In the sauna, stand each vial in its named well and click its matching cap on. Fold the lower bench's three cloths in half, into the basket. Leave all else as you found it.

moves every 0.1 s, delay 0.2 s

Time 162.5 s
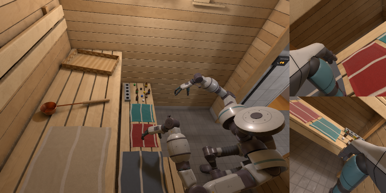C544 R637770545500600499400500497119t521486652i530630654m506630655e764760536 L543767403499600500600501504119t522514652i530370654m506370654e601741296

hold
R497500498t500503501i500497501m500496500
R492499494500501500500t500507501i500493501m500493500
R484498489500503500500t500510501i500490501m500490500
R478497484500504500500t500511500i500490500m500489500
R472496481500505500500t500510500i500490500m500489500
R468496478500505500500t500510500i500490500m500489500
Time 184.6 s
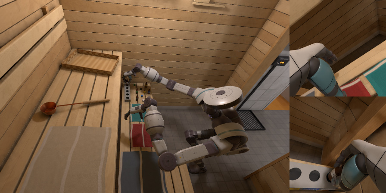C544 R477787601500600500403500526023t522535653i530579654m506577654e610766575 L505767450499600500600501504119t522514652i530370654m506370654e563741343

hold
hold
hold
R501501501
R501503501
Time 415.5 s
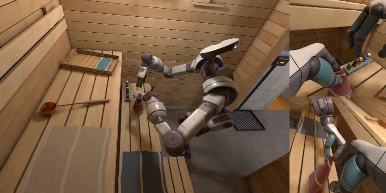C544 R518727524504600494453497412055t521520653i530596655m506596655e600741602 L514747497510581557598500482000t521453654i530434656m506436654e564692350

R498499515498509495500 L500491489494498501500
R498500514498509495500 L499491489494498501500
R498501512497510495500 L499491489494499501500
R497502510497510495500 L499491489494499501500
R498504507496509496500 L499491489494498501500
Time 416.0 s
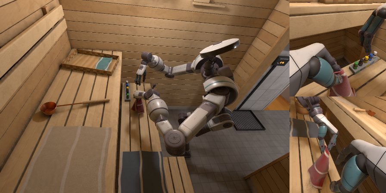C544 R517726531512599487438497422055t521520653i530596655m506596655e604741604 L514742491507587549599501485000t521453654i530434656m506436654e563686348

R498506504495509496500 L500492490494498501500
R499508502495509496500 L500492490494498501500
R499508500495508496500 L499492490494498501500
R499509499495508496500 L499491489495498501500
R499510499495509496500 L499491489495498501500
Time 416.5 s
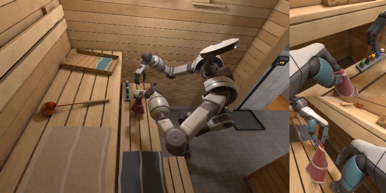C544 R516729534517596477425497433055t521520653i530596655m506596655e608745604 L513738485503592540599501489000t521453654i530434656m506436654e563682347

R499509499495509496500 L499491490494498501500e497488501
R500509499494509496500 L499491491494498501500
R499509500494509496500 L500492491494498501500
R499510500495509496500 L500492490494498501500
R499509499495508496500 L499492490494498501500
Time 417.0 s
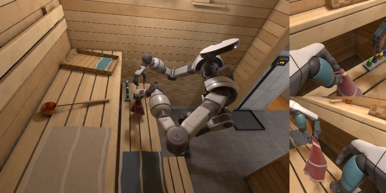C544 R516733533519592465416497446055t521520653i530596655m506596655e614750602 L513733480500595531600502492000t521453654i530434656m506436654e563677347

R499510498495508496500 L499493490494498501500
R499510498495509495500 L500493491494498500500
R499512496494509496500 L501493492494498500500
R499514493493508497500 L501494492495497500500
R499517490492507497500 L500494492495497501500
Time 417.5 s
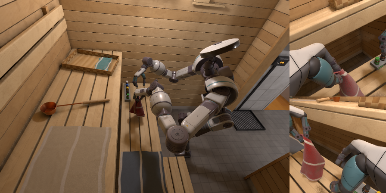C544 R515738531520586453408500460055t521520653i530596655m506596655e619755598 L512730474498598521600503496000t521453654i530434656m506436654e562674347

R499518488492507497500 L500494492494497501500
R499519487492507498500e516518480 L500494492494497501500
R498519487492507498500 L501494492494497500500
R498519487492507498500 L501494492495498500500e497491503
R499518487493506498500 L500494493495498500500e496491504
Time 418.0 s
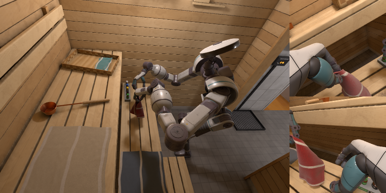C544 R514746525517578439404499472055t521520653i530596655m506596655e627763590 L513727469495599512600504501000t521453654i530434656m506436654e560671349

R499514489494505498500 L500496494496498500500e497493503
R499510493496504499500 L500498496497498500500
R499505497498502500500 L500499498
R500502499499501500500
R500500500 L500499500499500500500
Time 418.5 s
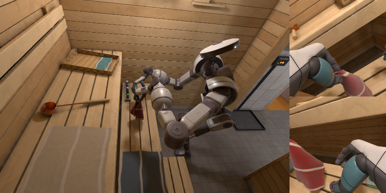C544 R513753520514570430402500481055t521520653i530596655m506596655e632768583 L513725466495600505600505504000t521453654i530434656m506436654e559668350

hold
L500500500
hold
hold
hold
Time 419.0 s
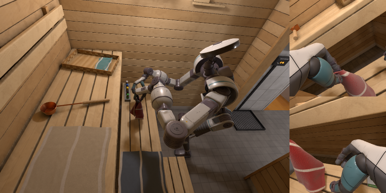C544 R513754519513570430402500481055t521520653i530596655m506596655e632768583 L513724466495600504600505504000t521453654i530434656m506436654e559668350

hold
hold
hold
hold
hold
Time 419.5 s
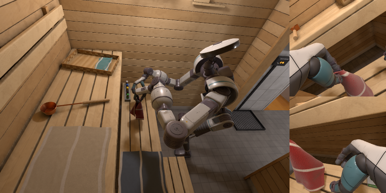C544 R513753519513570430402500481055t521520653i530596655m506596655e632768583 L513725466495600504600505504000t521453654i530434656m506436654e559668350

hold
hold
hold
hold
hold
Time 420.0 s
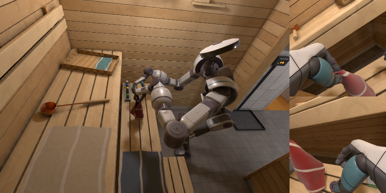C544 R513753519513570430402500481055t521520653i530596655m506596655e632768583 L513725466495600504600505504000t521453654i530434656m506436654e559668350

hold
hold
hold
hold
L500500500500502500500
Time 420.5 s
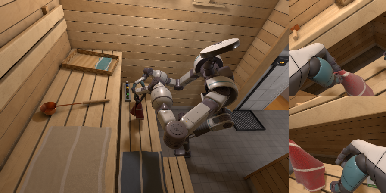C544 R513753519513570430402500481055t521520653i530596655m506596655e632768583 L513725466495600504600505504000t521453654i530434656m506436654e559668350

L500500500500504500500
L500499500500507500500
L501499500500510500500
L501499499500513500500
L501500499500516500500
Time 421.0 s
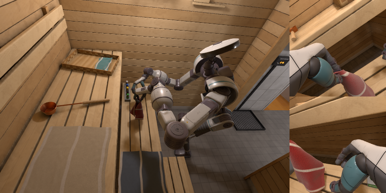C544 R513753519513570430402500481055t521520653i530596655m506596655e632768583 L513724466495600504600505496000t521453654i530434656m506436654e561668348

L501500500500517500500
L501500500500516500500e512495488
L500499500500516500500
L500499500500516500500
L501499500500517500500
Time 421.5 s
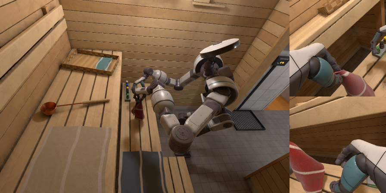C544 R513754519513570430402500481055t521520653i530596655m506596655e632768583 L513724466496600504595505469000t521453654i530434656m506436654e567666342

L501499500500517500500
L500499500500516500500
L500499500500516500500
L500499500499516500500e505495495
L501499500499517500500
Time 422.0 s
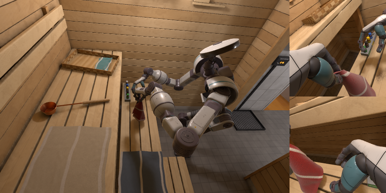C544 R513753519513570430402500481055t521520653i530596655m506596655e632768583 L514724466497600504582504443000t521453654i530434656m506436654e571666338

L501499500500517499500
L501500500500516499500
L500500500500516500500
L501500500499516500500e499496501
L501500500499516500500
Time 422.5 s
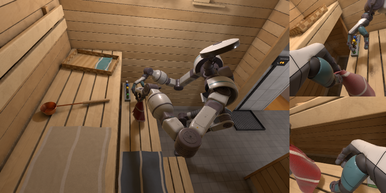C544 R513753519513570430402500481055t521520653i530596655m506596655e632768583 L514724466499600503562503421000t521453654i530434656m506436654e572664337

L501499501499517499500
L501500500500517499500
L500499500500516500500
L500499500499516500500
L501499500499517499500e492499507
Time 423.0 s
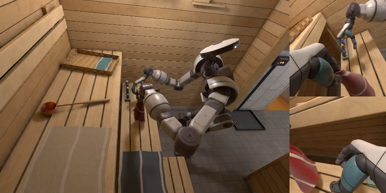C544 R513754520513570430402500481055t521520653i530596655m506596655e632768583 L515724466499600502536502407000t521453654i530434656m506436653e571664338

L501500500499516499500
L501500500499515500500
L501500500499512500500
L500499500500510500500
L500500500500506500500
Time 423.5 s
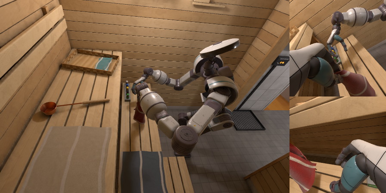C544 R513753519513570430402500481055t521520653i530596655m506596655e632768583 L515723466500600500509501400000t521453654i530434656m506436653e567665341

L500500500499503499500
hold
L500500501500501500500
hold
hold
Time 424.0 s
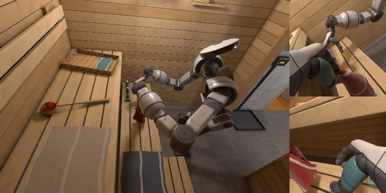C544 R513753519513570430402500481055t521520653i530596655m506596655e632768583 L515723466500600500501500400000t521453654i530434656m506436653e566665342

hold
hold
hold
hold
hold
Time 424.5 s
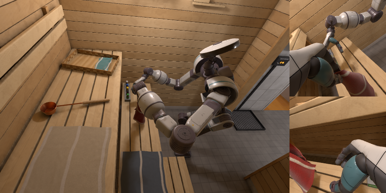C544 R513753519513570430402500481055t521520653i530596655m506596655e632768583 L515723466500600500501500400000t521453654i530434656m506436653e566665342

hold
hold
hold
hold
hold
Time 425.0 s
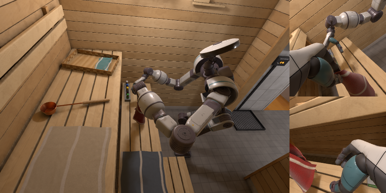C544 R513753519513570430402500481055t521520653i530596655m506596655e632768583 L515723466500600500501500400000t521453654i530434656m506436653e566665342

hold
R500500499500499500500 L500499500500501500500
R499501497499498500500 L501499500500503500500
R498502494499497499500 L502500500500506500500
R498502492498496499500 L502500500500509500500
R497502491498494499500 L502499500500511500500e494500506
R497503490498494499500 L502499500500512500500
R497503490498494499500 L503500500500512500500
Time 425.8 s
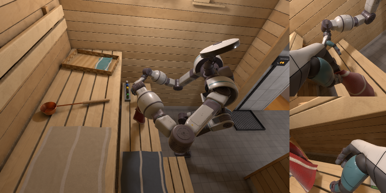C544 R513754516519568429403501475055t521520653i530596655m506596655e629768582 L516723466500600500489500401000t521453654i530434656m506436653e565666344

R497503489497494498500 L503500500500512500500
R497502489497493498500 L503500500500513499500
R497503489497493499500 L503500500500513499500
R497503490498494499500 L502499500500512500500e493499507
R497503490498494498500 L502499501499512500500
